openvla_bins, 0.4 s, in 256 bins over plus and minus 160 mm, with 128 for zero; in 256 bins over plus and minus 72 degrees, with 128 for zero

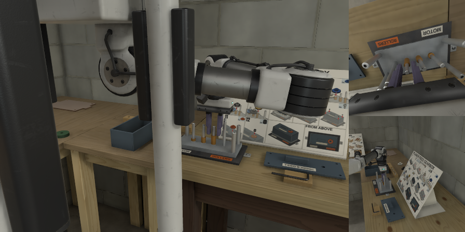R 135 52 909, 0 95 31, -91 -13 40, 24. Base. Camera 399, -1 -95 -31

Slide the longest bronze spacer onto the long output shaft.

126 84 131 128 128 128 76 128 128 128
